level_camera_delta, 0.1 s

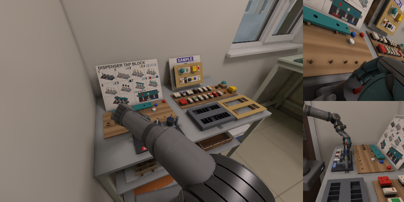R -46 464 373, 1 100 0, 53 0 85, 39, tips 12 14 104, 18 65 105, 3 66 105. Camera 537, 0 62 79, 100 0 0

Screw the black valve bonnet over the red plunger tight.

R500499499500439501505t500498500i500501500m500502500
